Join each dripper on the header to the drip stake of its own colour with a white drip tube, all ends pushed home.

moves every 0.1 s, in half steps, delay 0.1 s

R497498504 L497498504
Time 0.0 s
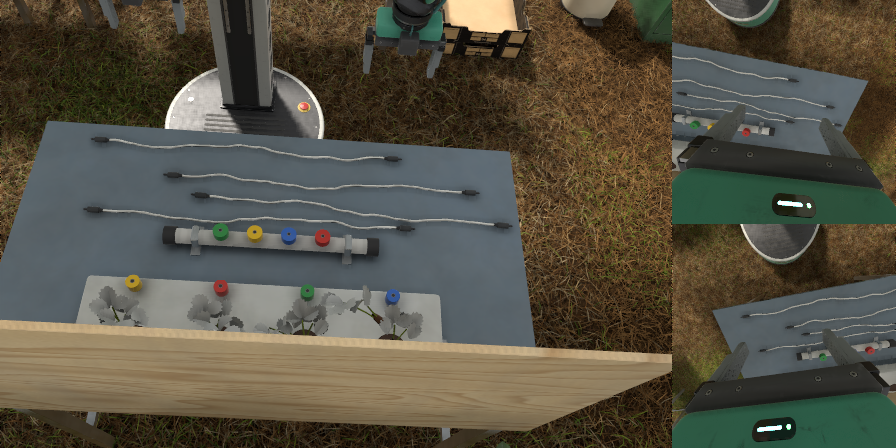C562 R427696455500600500600500497110e339662478 L543705444500600501600500496110e597664519

B501504500
B504515500
B508529500
B512542500
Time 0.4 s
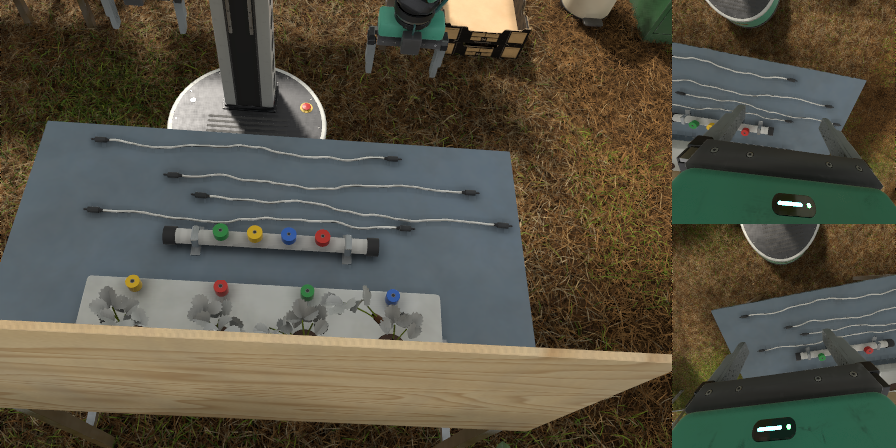C562 R429696455500600500600500497110e342662477 L545704443501600500600499496110e599664519

B515552501
R509500500 L509502500 B516557501
B516557500
B515554500
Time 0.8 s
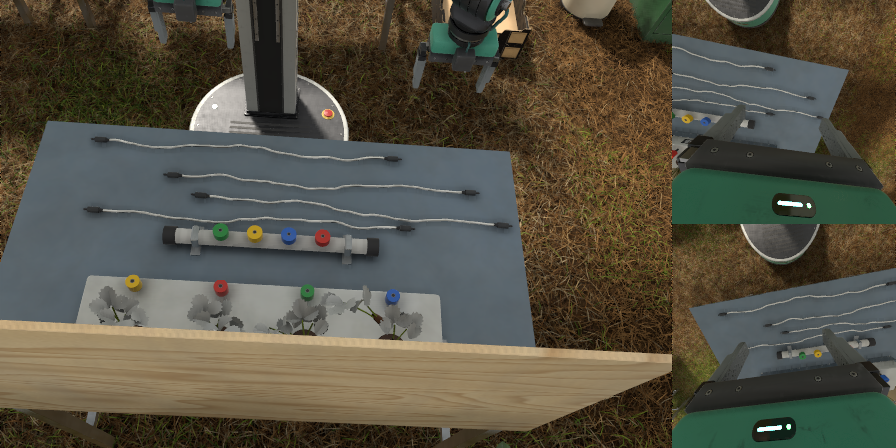C562 R453697447499600500600501497110e362662470 L570706436500600501600500497110e619664513

B513546500
B510534501
B506521501
hold
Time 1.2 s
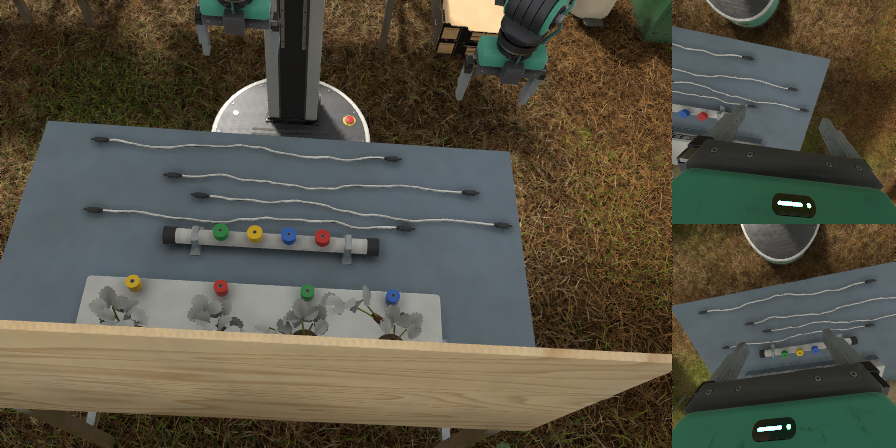C562 R471696442499600500600501497110e381662464 L588706430500600501600500497110e639664506

L491494504
hold
hold
hold
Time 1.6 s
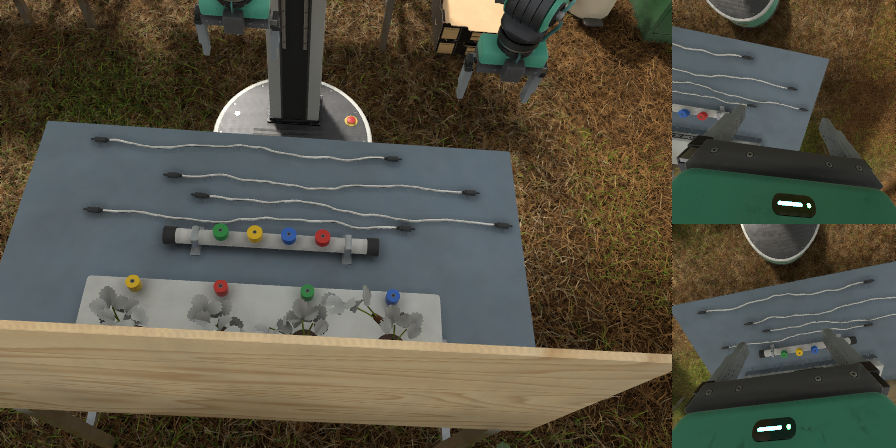C562 R470696442500600500600500497110e383662464 L586705431500600500600500497110e640664506

hold
hold
hold
R486504498498504501460 L491502500499496498460
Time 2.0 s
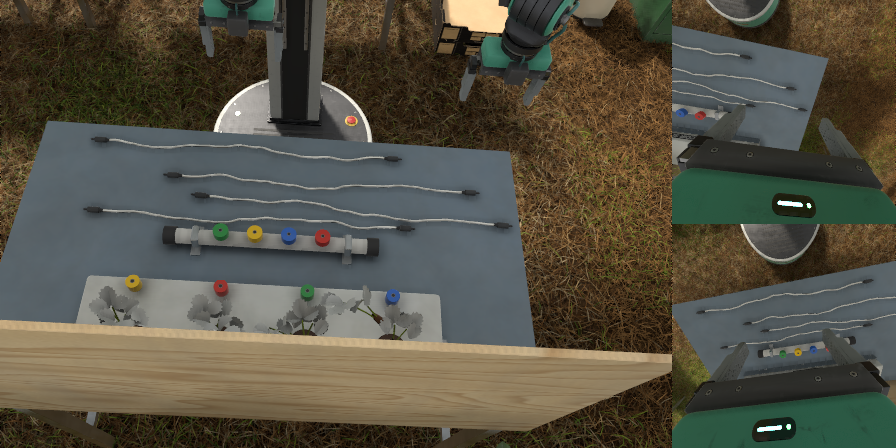C562 R471696441499600500600501497110e384662463 L588705430500600501600500497110e641664506

R476514491495510504460 L490510494496490497460
R460526481493520508460 L483522484493480494460
R443536474491528509460 L476530478491474491460
R433542470489530510460 L471536476490470489460
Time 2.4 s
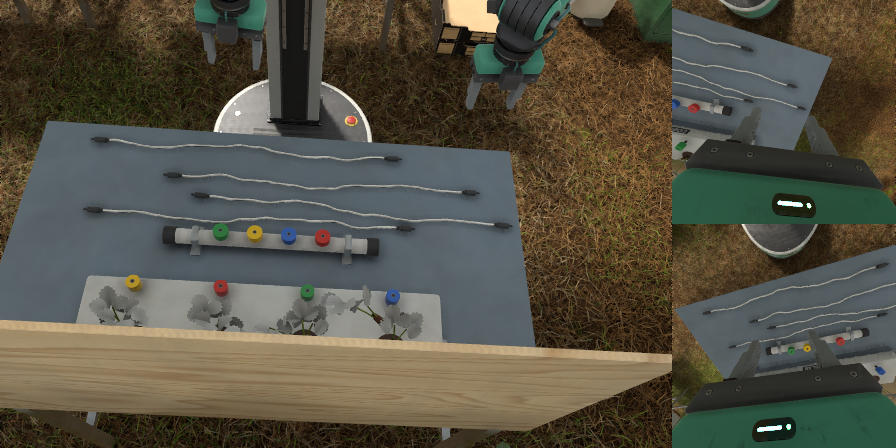C562 R465700438495600497599504487060e381663465 L586709428503600498600497507056e640664505

R430544469488532512476 L468536475489468490480
R430544469488534512500 L470536474489466490500
R432542468488532512500 L472536473489468490500
R432542468488532512500 L472536473489468490500e468488455
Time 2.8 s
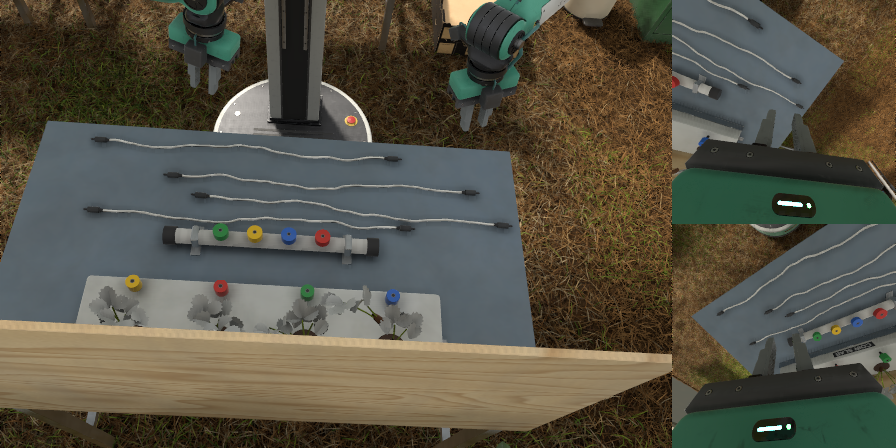C562 R451710431486599491593510463025e374666468 L580717422512599492595491531025e636663498

R430544469488532512500e476512514 L470538474489468490500e465486455
R430544469488532512500 L470536474489468490500
R431542471488532512500 L471536476489468490500
R433542470488534512500 L473538475489468490500
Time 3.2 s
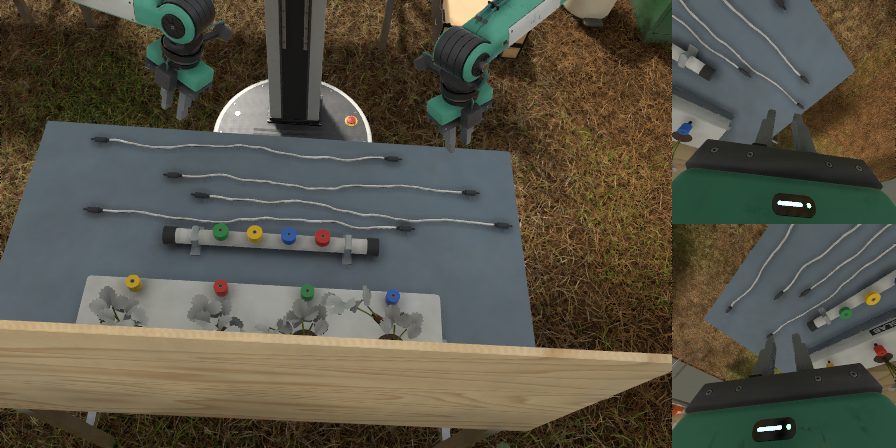C562 R437720424474596488580514442025e368669471 L574725416522597488584487553025e629661489

R433542470488534512500 L473538475489466490500
R431544471488532512500 L474538477489466490500
R431544471488532512500 L474536477489468490500
R431544471486532513500 L474538477489468490500e450506451
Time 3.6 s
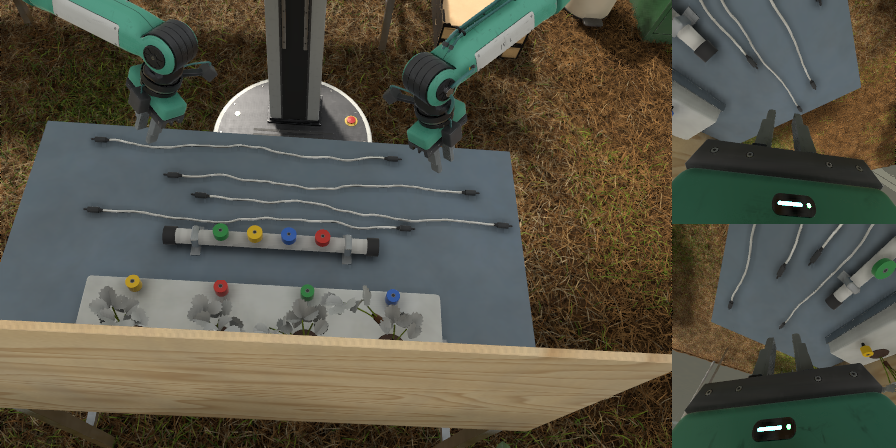C562 R422729418463592488562515423025e364673473 L568734410532594487567487573025e621661479

R434544474486532513500 L474540477489468490500e446506451
R436546473488532512500 L475540479489468490500e444510451
R439546474488532512500 L475540479489468490500
R442550475488532512500 L475542481489468490500
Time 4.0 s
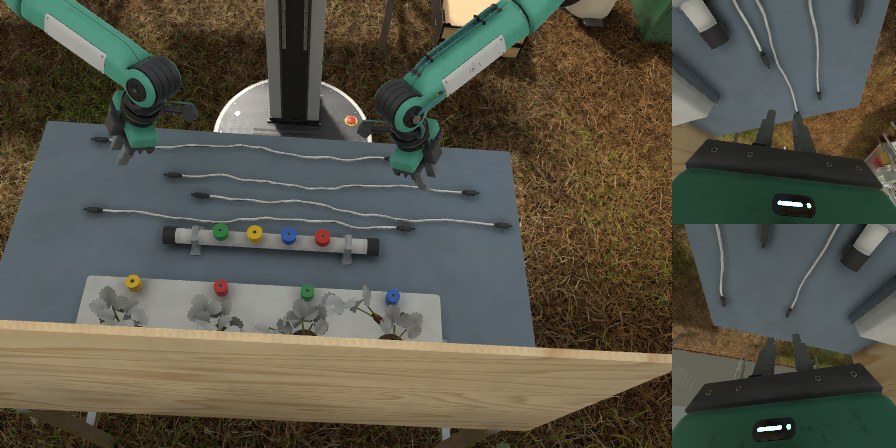C562 R408739411452587490541513409025e363678474 L562743405542590489547489587025e610662469

R442552476488532512500 L476546482489468490500
R449558480488532512500 L479548483489468490500
R454562482488532512500 L482552484489468490500
R459566484487532510500 L485556487489468490500e444538465
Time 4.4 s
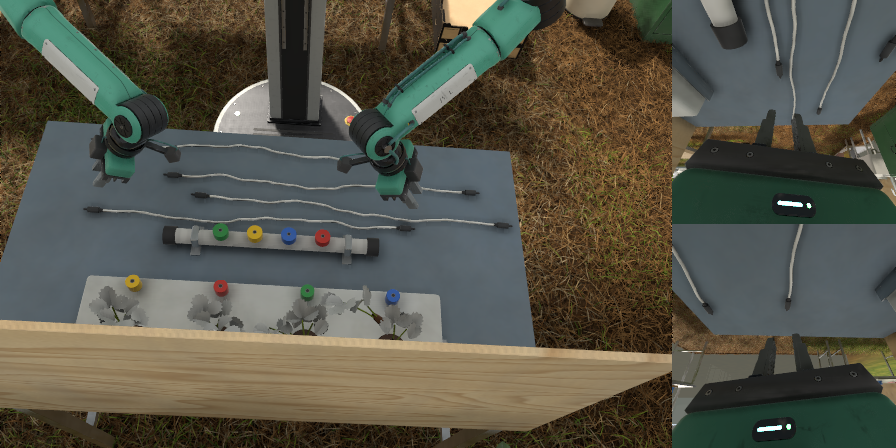C562 R396751406442582496517507402025e364684473 L558753401551585493524494597025e599668460

R465564488487530510500 L487556491489470492500e448538469
R477548493491522509500 L491542495493478494500
R486530498494512507500 L495526498494488496500
R494512501497506504500 L498512501496494497500
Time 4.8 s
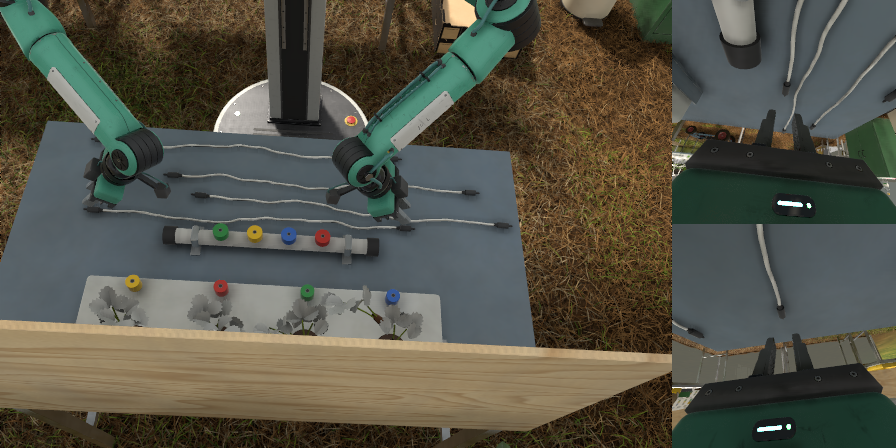C562 R389764404437577503497501400025e367691470 L555764399557582498505499600025e589675454

hold
R501498502
hold
hold
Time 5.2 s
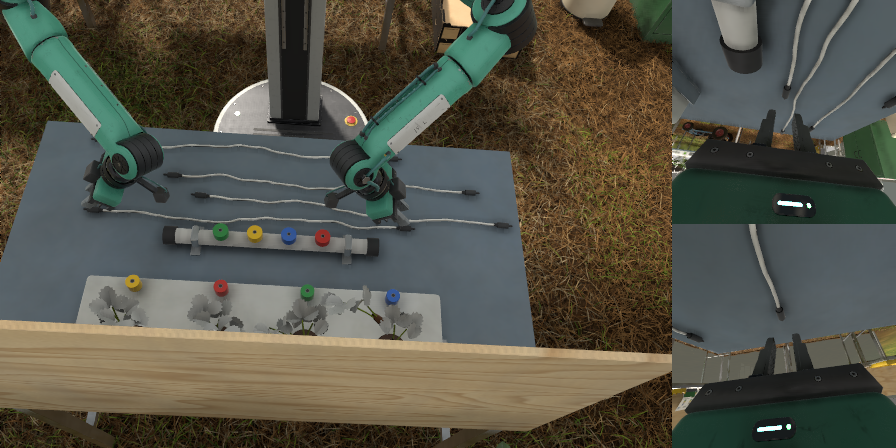C562 R389765404436577503495500400025e368692469 L555765399558581498504500600025e587676453

hold
R502496504 L504496503
R502494504
hold
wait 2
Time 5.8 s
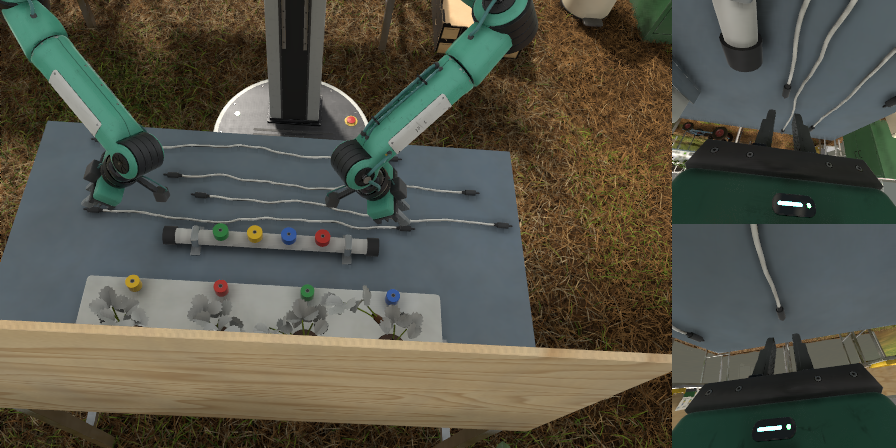C562 R389764404436577503495500400025e368692469 L555764399558582498504500600025e588676453

R501508502 L504508503500500500497
R501520502 L505522502
R499536503 L509538500499500503500
R498544501500498500500 L510548498
R498538501 L509544500
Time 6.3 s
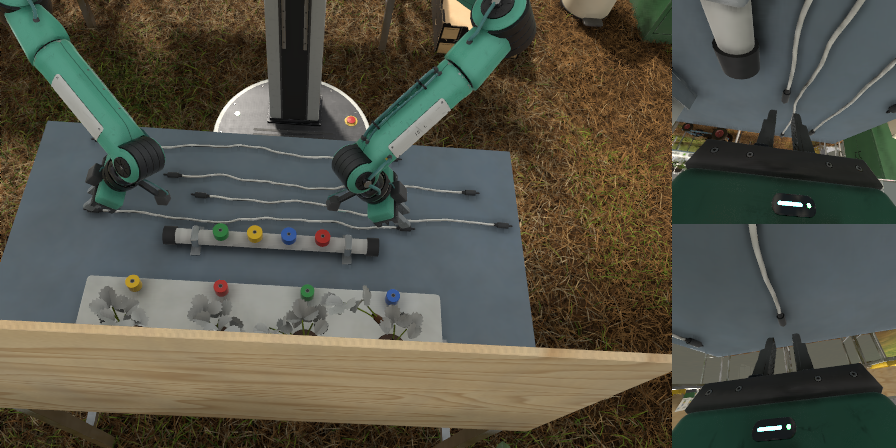C562 R389769404436577503495500400025e368694469 L556769398557582498504500600022e588679453

R499530503 L504534503
R500522504 L501524502e496530497
R502516504 L501518502e499532498
R501508502 L501510502e500522500
